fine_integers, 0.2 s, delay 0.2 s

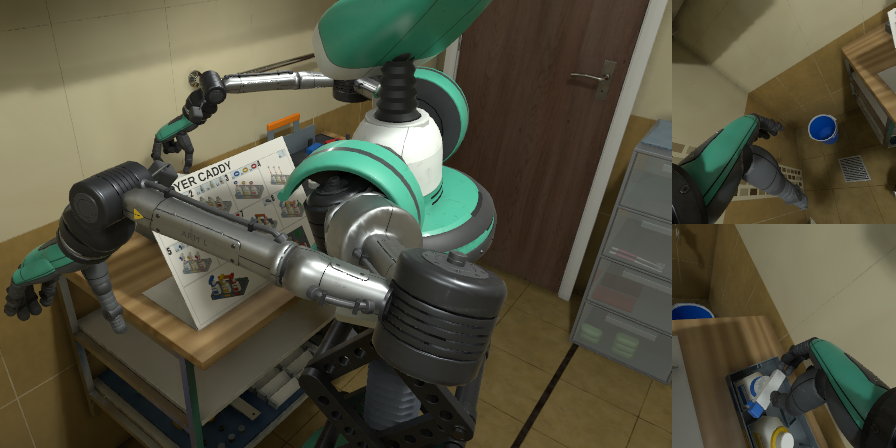R 595 -183 204, -2 -2 -100, 94 34 -2, 32, tips 15 23 125, 23 71 125, 6 70 126, -10 40 66, -22 39 59. L 301 437 335, -1 0 -100, -100 0 1, 96, tips 15 12 123, 21 -106 124, 4 -106 125, -12 -107 122, -28 -104 102. Base. Camera -162 834 797, 27 -81 -52, -94 -34 4
59460,-18321,20380,-18050,-25639,390,3221,1488,2307,12472,2333,7073,12543,597,6983,12569,-962,4011,6556,-2167,3910,5900,30086,43736,33549,22155,-22218,-80,9600,1511,1202,12308,2107,-10568,12423,402,-10621,12530,-1250,-10690,12154,-2810,-10439,10221,0,0,0

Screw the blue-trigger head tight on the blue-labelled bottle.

59610,-18368,20476,-7191,-30368,204,3261,1489,2317,12472,2330,7066,12544,597,6989,12569,-963,4023,6520,-2133,3902,5860,30105,43764,33518,22156,-22217,-90,9600,1511,1202,12308,2107,-10567,12423,402,-10621,12529,-1250,-10690,12154,-2810,-10439,10221,-5,-3,-2
